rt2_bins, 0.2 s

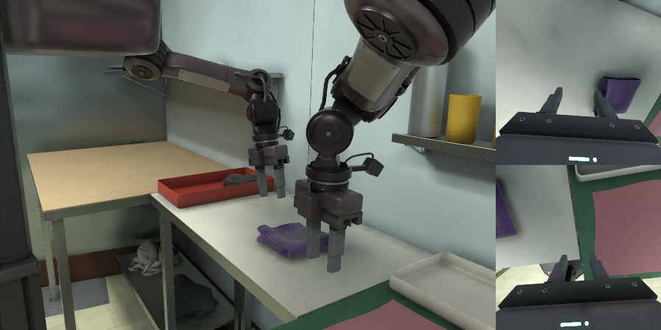R 312 -274 93, -1 1 -100, -23 -97 0, 42. L 524 49 81, -3 -21 -98, -9 -97 21, 61. Base. Camera -168 -621 388, 65 72 -24, 74 -67 0

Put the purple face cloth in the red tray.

0 128 128 128 128 128 128 159 115 102 127 130 124 126 114 128 128 128
